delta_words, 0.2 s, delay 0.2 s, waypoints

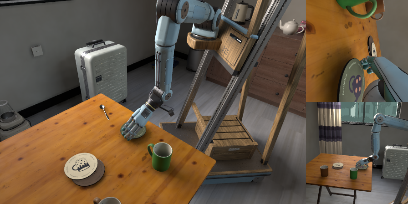R -57 688 730, -54 83 15, -31 -3 -95, 96, tips 15 -24 116, 21 117 117, 4 114 120, -12 110 120, -28 108 100. Camera 1338, 4 58 82, 100 -6 0

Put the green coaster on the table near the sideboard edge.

R down 14 tipaway 0t500501500i500495502m500500500r500500500
